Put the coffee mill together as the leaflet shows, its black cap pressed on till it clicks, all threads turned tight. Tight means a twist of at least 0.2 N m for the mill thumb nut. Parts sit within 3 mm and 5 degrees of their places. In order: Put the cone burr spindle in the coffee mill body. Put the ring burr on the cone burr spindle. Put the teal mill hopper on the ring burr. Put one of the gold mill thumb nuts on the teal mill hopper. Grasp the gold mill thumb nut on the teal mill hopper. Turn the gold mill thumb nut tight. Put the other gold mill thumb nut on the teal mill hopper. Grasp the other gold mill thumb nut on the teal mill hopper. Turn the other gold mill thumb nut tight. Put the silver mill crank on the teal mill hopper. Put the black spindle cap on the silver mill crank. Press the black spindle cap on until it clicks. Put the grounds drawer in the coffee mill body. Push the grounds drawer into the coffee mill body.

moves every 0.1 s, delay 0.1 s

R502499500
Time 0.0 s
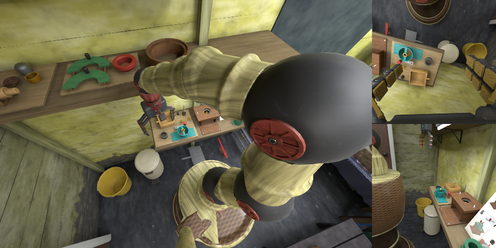C558 R469646340501600500417501444132e530528270

B496500500
B487501500
B474502500
B462502500
B452503501
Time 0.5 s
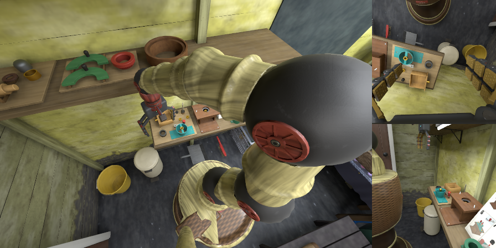C558 R470647338501600499417501444132e531528269

B444504501
B439504501
B437504501
R500499501 B438504500
B443504500
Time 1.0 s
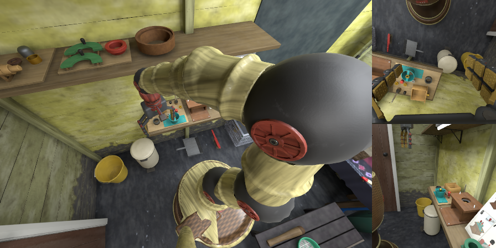C558 R469646339501600500417501444132e530528270

B450503501
B460502501
B471502500
B484501500
hold
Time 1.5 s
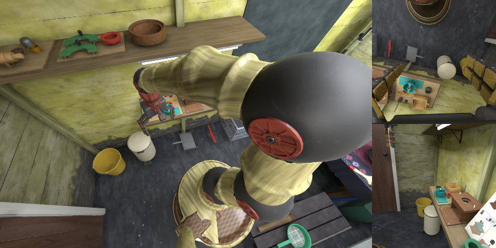C557 R468646340501600500417501444132e528529273

hold
hold
R502498499
hold
hold
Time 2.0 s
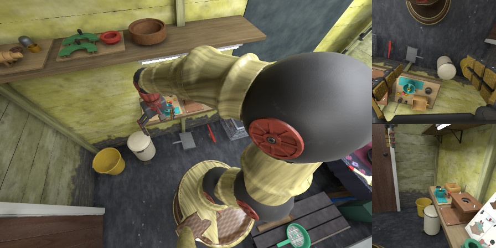C558 R469646339501600500417501444132e530528270

hold
hold
hold
R502501499
R502505499e499507501
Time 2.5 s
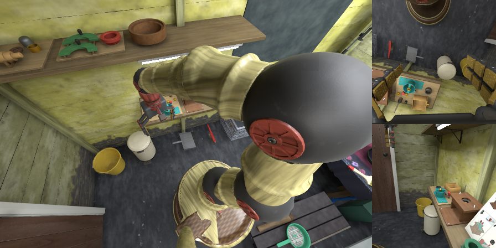C558 R469646340501600500417501444132e530528270

R502510499e499513501
R502514500e499518501
R501518500e499520501
R501522500e498522502
R502526500e497522503
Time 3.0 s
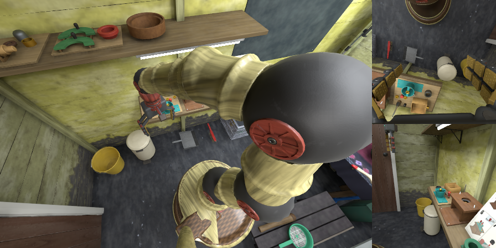C558 R469647339501600500417501444132e530527270

R502523500e498521502
R501521499e498521502
R501519499e499521501
R502520500e499521501
R502518500e499521501
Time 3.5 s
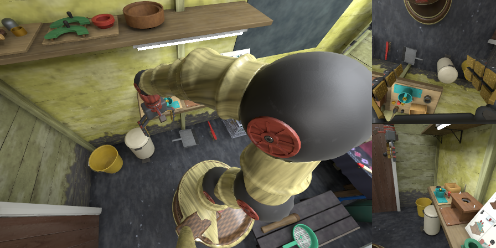C558 R469648339501600500417501444132e529529271

R501519500e499520501
R501518500e499520501
R502519499e499520502
R502518499e499520501
R501518500e499520501
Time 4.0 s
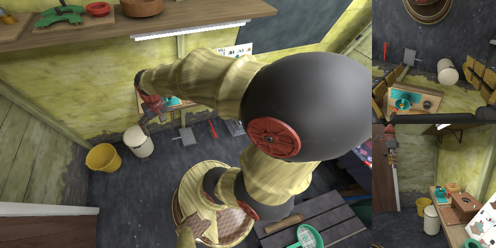C558 R469648339501600500417501444132e529528271

R501519500e499520502
R501518500e499520501
R502518500e499520501
R502518500e499520501
R501519499e499520501
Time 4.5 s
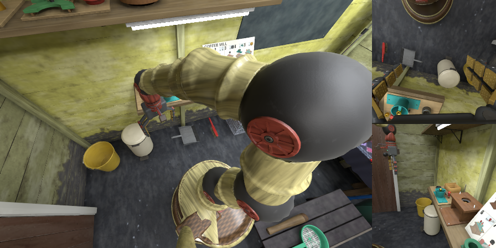C558 R469648340501600500417501444132e529528271

R501518499e499520501
R501518500e499520501
R501519500e499520501
R502519500e499520501
R502518500e499520501
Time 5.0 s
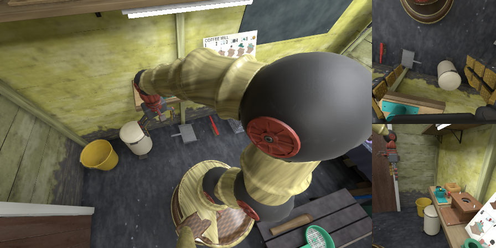C558 R469648339501600500417501444132e529528271

R501516500e500520500
R501512499e501520499
R501507499e501513499
R501502500
hold
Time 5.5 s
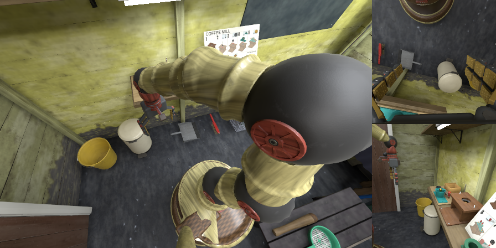C558 R469646339501600500417501444132e530528270

hold
hold
hold
R502499508501507501460
R502498519502514502460
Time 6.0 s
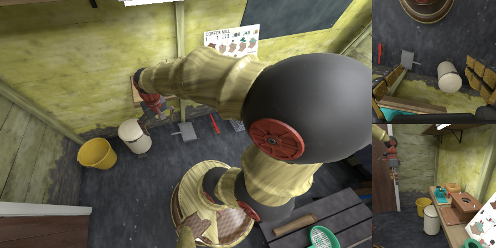C558 R469646340501600500416501445132e530529270

R502497530503521503460
R502496537504527503500
R502495543505532504460
R502494548506536506460
R503494550506537507460
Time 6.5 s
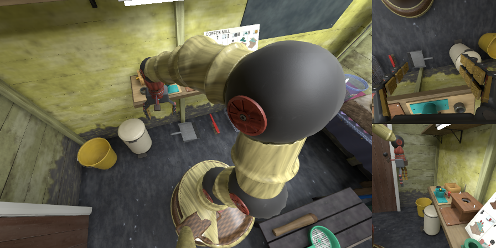C558 R469645356497600506401498484112e526529276

R503494551505537508460
R502494551504537509460
R502494550504537510460
R502494550504537511460
R502494550503536512468
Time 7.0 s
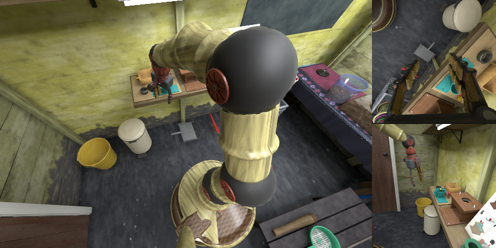C558 R470643386490598519420480557062e521531287

R502494550502536512500
R502494551502536513500
R502494551502536514500
R502494550502535515500
R501494550501535516500
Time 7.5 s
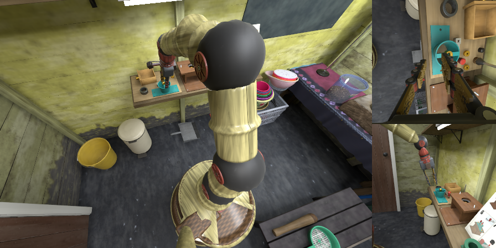C558 R471641411484594529473468591034e518534301

R501494549500535517500
R502494550499534518500
R502493550499534519500
R502493550499534519500
R501493548499532520500
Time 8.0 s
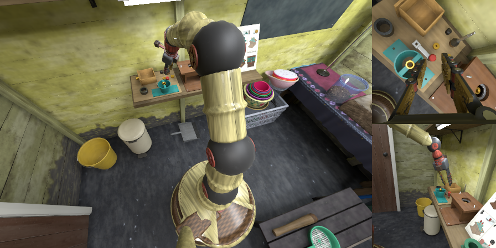C558 R473638441477588541550474583034e517540316

R501494544499529519500
R500494538499525517500
R500495529499519513500
R500496520499514509500
R500497510500507505500
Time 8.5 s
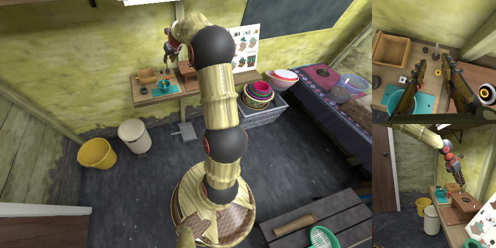C558 R473637462473583549586498551034e516547329

R499497502501502502500
hold
hold
hold
hold
R500497498
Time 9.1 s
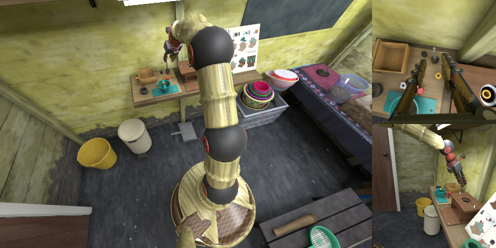C558 R473637463472582551588500548034e516548330

hold
R500497498
hold
hold
R498504504
R496512510
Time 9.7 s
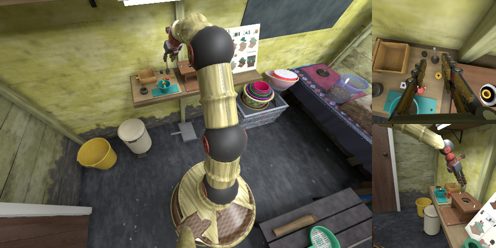C558 R473636463472582551588500548034e516548330

R493520515
R492523517500501500500
R492523516
R493520514
R495515509
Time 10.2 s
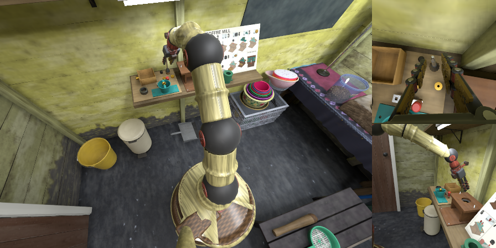C558 R469649472473582550588500547034e513556339

R497509505
R498502501
hold
hold
hold
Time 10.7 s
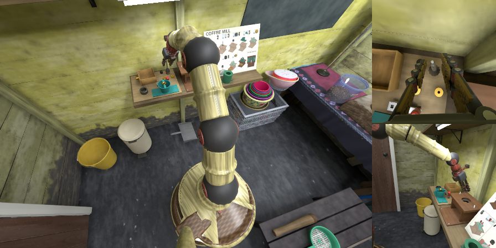C558 R468652474473582550588500547034e512560343

R500499499500500500466
hold
hold
hold
hold
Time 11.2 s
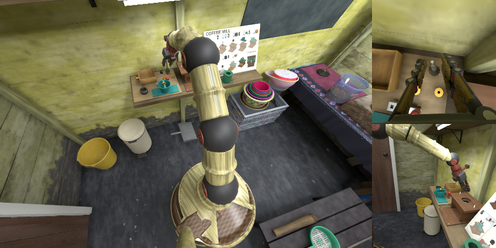C558 R468653474473582550588500547033e512560343

hold
hold
hold
hold
hold
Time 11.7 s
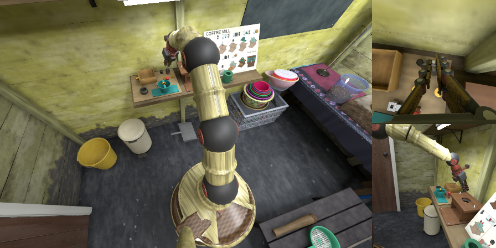C558 R468653474473582550588500547009e512560343

hold
hold
R500489499
R501479498
R504468496
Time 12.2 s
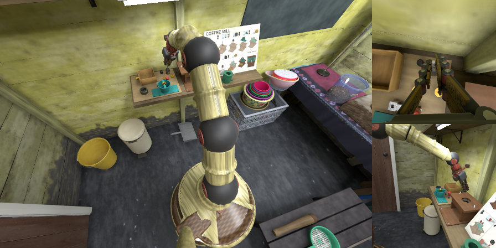C558 R468651474473582550588500547009e512560342

R508463493
R516460488
R525460483
R533464482
R539470485
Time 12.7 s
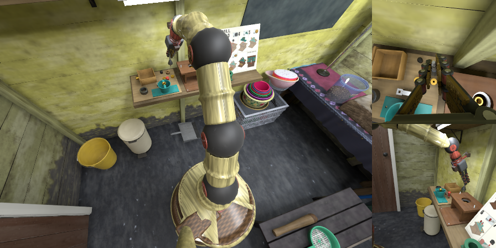C558 R477631469473582551588500547009e516551334

R544480490
R548487494
R551493495
R549496496
R538503497
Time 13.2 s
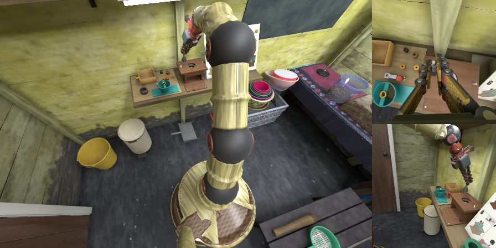C558 R502624465472582550588501547009e526545327

R525511498
R512514498
R504511498
R500504498
R500500498501500500500
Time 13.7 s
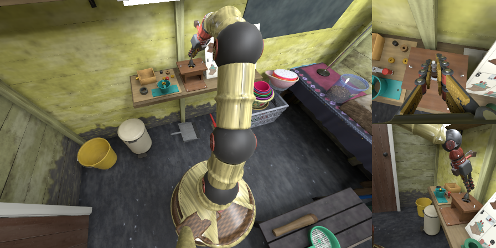C558 R511630464473582550588500547009e531545327

hold
hold
R500497499
R502497499
R504498499
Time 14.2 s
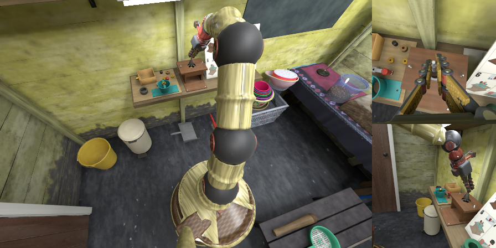C558 R511630464473582551588500547009e531545327

R506498498
R504499498
R501501499
R499503499
R499503498
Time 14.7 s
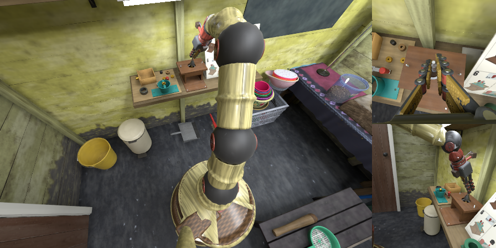C558 R513631465473582551588500547009e531545328

R500502498
R500502498
R500503498
R500503499
R500503499
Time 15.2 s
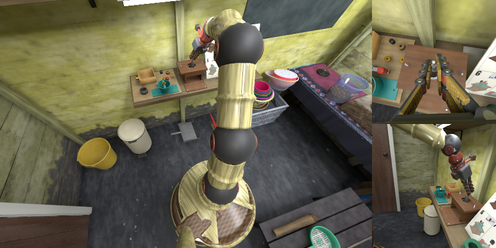C558 R513634464472581551588501547009e531546328

R500505499
R500498499500500500500
R501495499500500499500
hold
R501496498
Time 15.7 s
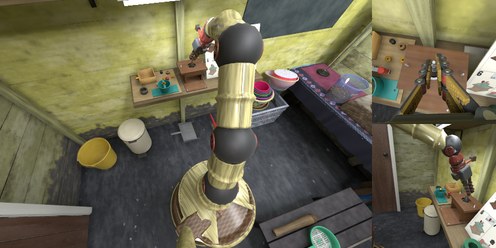C558 R513634464472582550588501547009e532546329

hold
hold
hold
R501499498
R501500498
R501501498
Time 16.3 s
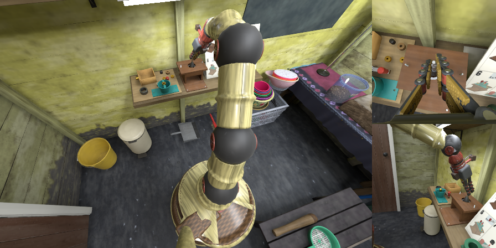C558 R513634465472581551588501547009e532546328

R500502498
hold
hold
R501502499
hold
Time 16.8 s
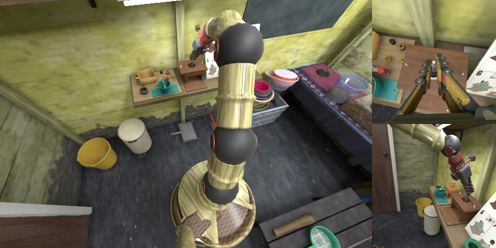C558 R513634465472581551588501547009e532546329

R500502498
hold
R500500498
R500497498
R500498498
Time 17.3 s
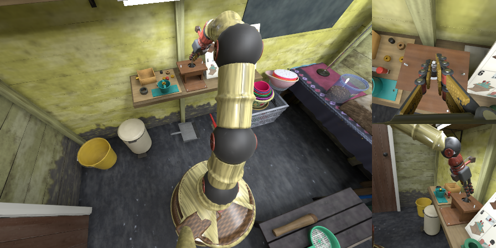C558 R513636464472582550588501547009e531546328

R500500499
R500501499
R500501499
R500501499
R500501499
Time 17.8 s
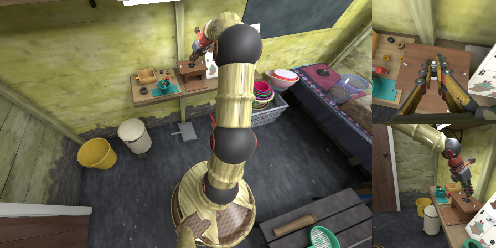C558 R513637464472582550588501547009e531547329

R500502499
R499503499500500499500
hold
hold
R500503498499500499500
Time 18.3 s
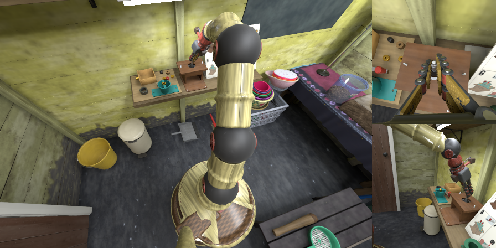C558 R512637465473582551588500547009e531547330

hold
R500503498499500499500
R500497498500500500500
hold
hold
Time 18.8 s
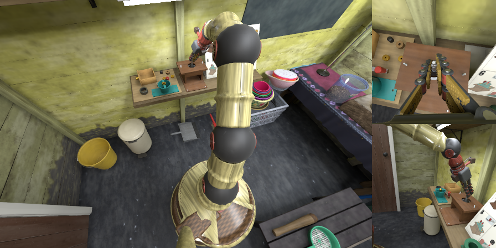C558 R512637465473582550588500547009e531547330

hold
hold
R500498499500500500517
hold
hold
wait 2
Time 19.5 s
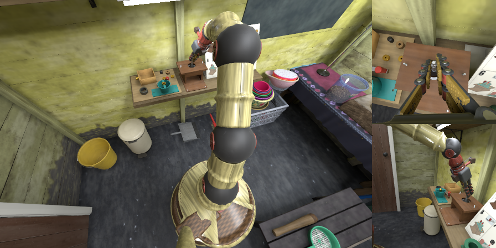C558 R512637465473582550588500547012e531547330

hold
hold
hold
R500498497
R504496490
